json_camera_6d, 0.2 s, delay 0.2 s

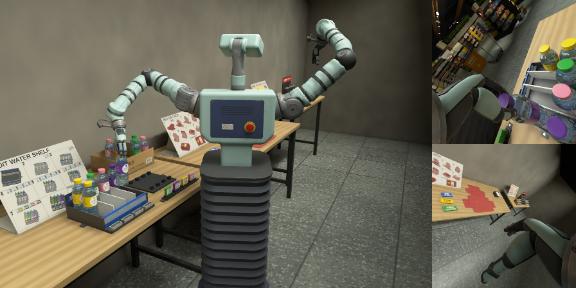R 531 -432 1871, 0 95 30, 7 -30 95, 81, tips 13 -10 103, 18 89 104, 3 90 105. L -430 45 1597, 0 95 30, -50 -26 83, 21, tips 13 -20 105, 18 -54 106, 4 -53 106. Base. Camera 759, 0 -95 -30
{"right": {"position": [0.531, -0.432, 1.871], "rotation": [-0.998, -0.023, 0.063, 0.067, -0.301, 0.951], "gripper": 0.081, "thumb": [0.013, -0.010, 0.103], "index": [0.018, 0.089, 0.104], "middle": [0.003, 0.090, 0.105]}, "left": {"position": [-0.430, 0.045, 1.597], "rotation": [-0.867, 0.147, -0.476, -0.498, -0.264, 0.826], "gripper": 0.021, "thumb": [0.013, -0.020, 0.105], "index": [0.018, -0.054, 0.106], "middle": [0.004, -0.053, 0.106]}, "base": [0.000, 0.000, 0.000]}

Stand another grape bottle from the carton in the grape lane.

{"right": {"position": [0.531, -0.432, 1.872], "rotation": [-0.998, -0.023, 0.062, 0.066, -0.301, 0.951], "gripper": 0.081, "thumb": [0.013, -0.010, 0.103], "index": [0.018, 0.089, 0.104], "middle": [0.003, 0.090, 0.105]}, "left": {"position": [-0.424, 0.049, 1.602], "rotation": [-0.854, 0.151, -0.498, -0.520, -0.248, 0.817], "gripper": 0.006, "thumb": [0.014, -0.027, 0.104], "index": [0.017, -0.050, 0.104], "middle": [0.004, -0.051, 0.105]}, "base": [0.000, 0.000, 0.000]}
